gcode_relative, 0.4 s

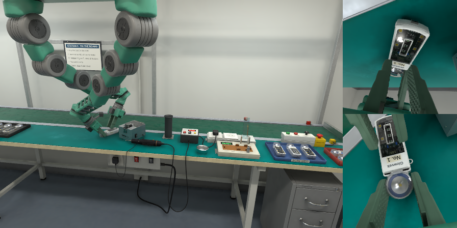R 391 189 12, 54 -26 -80, -44 -90 0, 36. L 435 167 44, -45 23 -87, -45 -89 0, 26. Base. Camera -784 -580 599, 92 25 -31, 27 -96 2

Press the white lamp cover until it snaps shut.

T1 G91 G1 X-0.3 Y-0.1 Z1.8 A0.0 B0.0 C0.0 S0.0
T2 G91 G1 X4.9 Y5.8 Z24.4
